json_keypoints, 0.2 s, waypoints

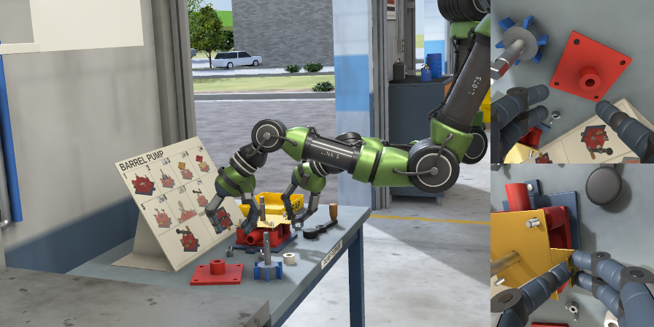R 546 -77 80, 39 -11 -92, -88 25 -40, 0, tips 0 -7 145, 12 8 146, -12 8 146. L 667 161 125, 15 -24 -96, 91 40 5, 45, tips 0 32 145, 12 -31 146, -12 -31 146. Camera 406 1560 546, 16 -97 -19, -99 -15 -6
{"right": {"points": [499.6, -64.2, 190.2, 554.7, -80.0, 84.3, 537.1, -75.0, 76.2], "thumb": [0.0, -7.4, 144.6], "index": [11.5, 7.8, 145.8], "middle": [-11.5, 7.9, 146.5]}, "left": {"points": [648.4, 189.7, 240.4, 696.9, 173.8, 127.0, 637.0, 147.5, 124.0], "thumb": [0.0, 31.7, 144.9], "index": [11.5, -30.8, 146.3], "middle": [-11.5, -30.9, 146.4]}}

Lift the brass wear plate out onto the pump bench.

{"right": {"points": [498.6, -64.0, 220.4, 554.7, -80.0, 115.0, 536.8, -75.0, 106.7], "thumb": [0.0, 18.9, 127.3], "index": [11.5, -14.2, 134.2], "middle": [-11.5, -16.7, 133.0]}, "left": {"points": [581.8, 222.4, 248.3, 641.0, 193.3, 142.9, 583.9, 160.7, 140.3], "thumb": [0.0, 31.8, 144.8], "index": [11.5, -30.9, 146.2], "middle": [-11.5, -31.0, 146.3]}}
